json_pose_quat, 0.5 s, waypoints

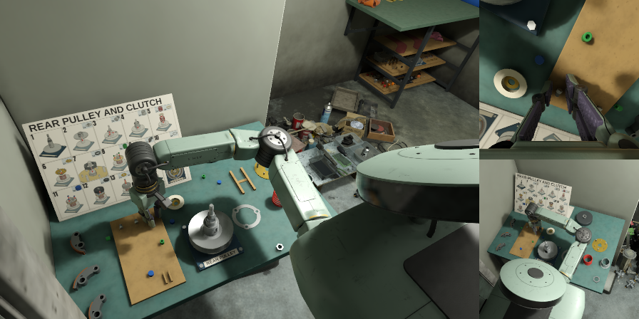R 639 300 878, 0 0 -100, -43 90 0, 23. Base. Camera 51 379 1699, 60 -37 -71, -46 -88 7
{"arm": {"position": [0.639, 0.300, 0.878], "rotation": [0.001, -0.218, 0.976, -0.001], "gripper": 0.023}, "base": [0.000, 0.000, 0.000]}

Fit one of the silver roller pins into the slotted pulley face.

{"arm": {"position": [0.639, 0.300, 0.879], "rotation": [-0.003, -0.218, 0.976, 0.000], "gripper": 0.011}}
